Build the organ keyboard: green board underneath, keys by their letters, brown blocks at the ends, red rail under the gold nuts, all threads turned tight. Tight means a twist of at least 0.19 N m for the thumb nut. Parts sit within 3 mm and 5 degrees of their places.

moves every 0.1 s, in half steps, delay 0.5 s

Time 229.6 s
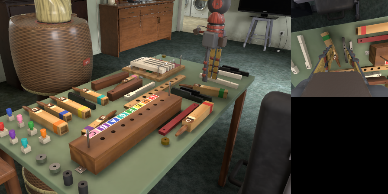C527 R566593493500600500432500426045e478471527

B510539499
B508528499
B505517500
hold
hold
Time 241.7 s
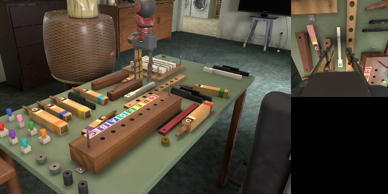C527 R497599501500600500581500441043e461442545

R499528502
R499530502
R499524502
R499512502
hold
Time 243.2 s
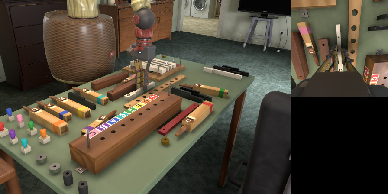C527 R497610500500600500580500440012e463449541

R499464502
R499432502
R499410508500502500500
R509400530500514500500
R518410560500530500500
R533438592502550501500
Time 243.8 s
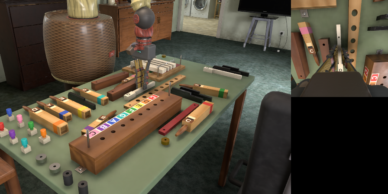C527 R497607500500600500580500440012e462447542

R541464615502564501500
R547484628502570501500
R546490630503572499500
R545496631503572499500
R546498630503572497500
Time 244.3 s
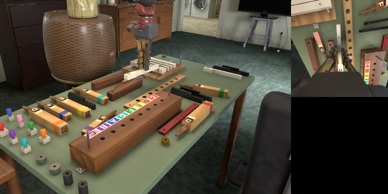C527 R499588508500600499571499429012e458434552

R546502630503572499500
R546506630504572500500
R545514627504572500500
R544518622503570497500
R537524609503562499500
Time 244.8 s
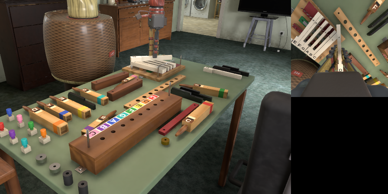C527 R510585539499600499518499402012e462427570

R530528590503550499500
R519530558503534499500
R509526530503518499500
R502516510503508499500
hold
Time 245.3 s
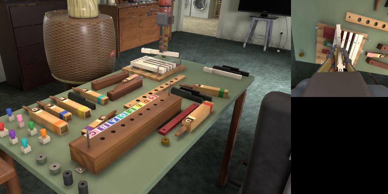C527 R521588570499600500458499409012e469427585

hold
hold
hold
hold
R497498497
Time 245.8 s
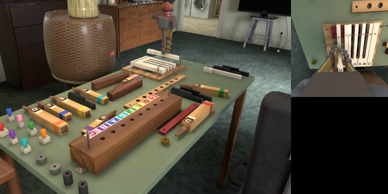C527 R525594581499600501439500421012e476432591

hold
R495496496
R497496497
hold
hold
R498502499
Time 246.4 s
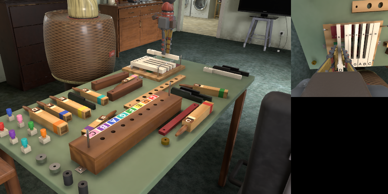C527 R525594581499600501439500420012e476432591

R497510501
R496516500
R498518499
R499520497501498498500
R496522498
R494520498500498500500
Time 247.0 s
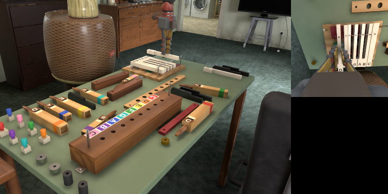C527 R525594581499600501439500421012e476432591

R496514498
R498506499
hold
hold
R498498499500500500510
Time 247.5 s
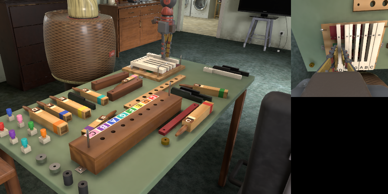C527 R524600581499600501440500420012e480437590

R498498499500500500503
hold
hold
hold
hold
